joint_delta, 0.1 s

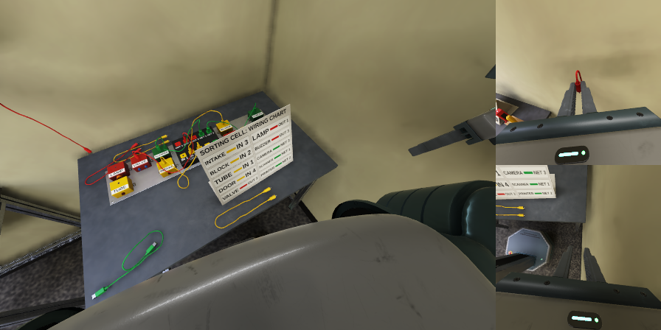R joints 106 127 -82 135 -83 97 4, 227 -582 1147, 25 2 -97, 8 -100 0, 28. L joints 125 60 -121 103 -143 74 88, 757 557 1344, 75 55 -36, 59 -81 0, 13. Torso joints 815. Base. Head -19 58. Camera 117 -23 1525, 49 -17 -85, -33 -95 0

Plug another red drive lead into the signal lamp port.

L500500500500500500500487
